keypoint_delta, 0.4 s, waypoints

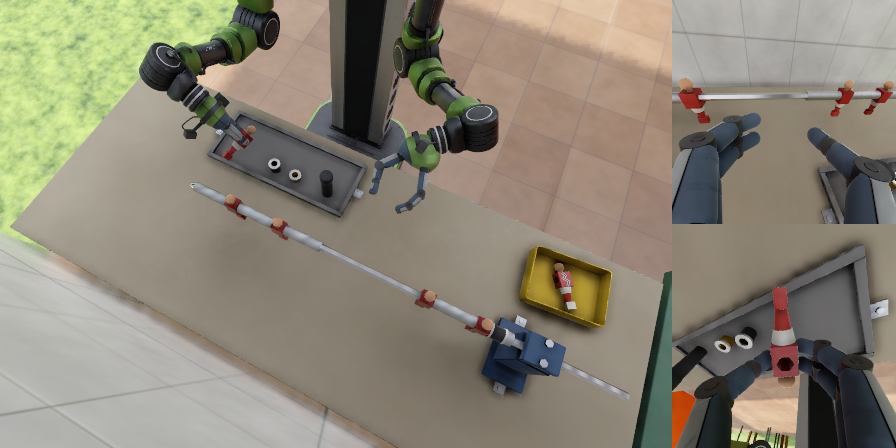R -252 798 537, 34 94 4, -64 20 74, 21, tips 0 -19 145, 12 20 146, -12 19 147. L 109 710 325, -58 34 -74, -79 0 62, 51, tips 0 35 145, 12 -34 147, -12 -34 147. Base. Camera 889, -1 94 35, 100 1 0

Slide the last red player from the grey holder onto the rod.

R383502475581427483624427472t500517494i500487495m500485495 L500500500496499504503499498t500500500i500499500m500500500 B500500500
